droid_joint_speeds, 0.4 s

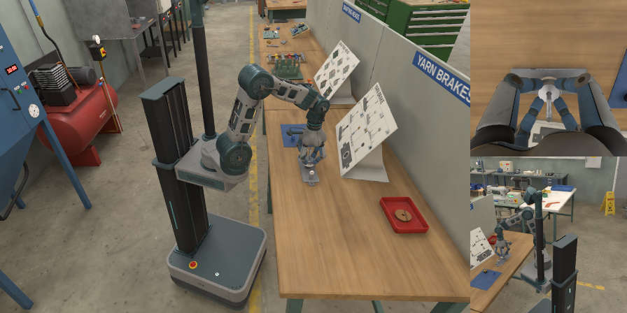R joints 37 -81 12 113 0 55 -23, 442 135 62, 0 0 -100, 40 91 0, 36, tips 0 -27 157, 28 0 157, 0 27 157, -26 0 157. Torso joints 579. Base. Camera 561 -870 827, -34 72 -61, 92 40 -4

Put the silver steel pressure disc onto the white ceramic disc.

[0.00, 0.00, 0.00, 0.00, 0.00, 0.00, 0.00, 0.74, 0.000, -0.031, 0.008, 0.044, 0.000, 0.014, -0.005, 0.044, 0.013, -0.044, 0.000, 0.015, 0.000, 0.000, 0.000, 0.000]
